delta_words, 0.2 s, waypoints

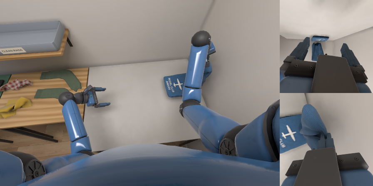R 393 547 544, 54 79 29, 81 -58 9, 5. L -220 711 369, 69 62 37, -34 -17 92, 94. Base. Camera 1641, 0 87 49, 100 0 0

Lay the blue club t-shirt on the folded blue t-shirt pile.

R near 1 tipright 1 open 2 L right 15 down 5 away 5 cw 2 tipright 8 B500500500
